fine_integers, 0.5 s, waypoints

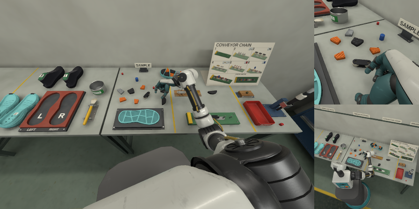R 495 -206 78, -16 49 -86, 93 35 2, 29, tips 15 16 125, 15 77 126, 6 43 74, -10 40 66, -21 39 59. Base. Camera 82 -31 601, 53 -21 -82, -35 -94 1
49518,-20592,7793,-15107,-22050,-4496,2937,1499,1583,12455,1531,7710,12591,606,4330,7426,-962,4005,6578,-2105,3876,5933,0,0,0

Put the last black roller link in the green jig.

56746,-14309,6393,-11929,-23591,-3680,2971,1537,1541,12460,1533,7682,12589,606,4335,7441,-971,4015,6518,-2149,3858,5868,-1,-6,1
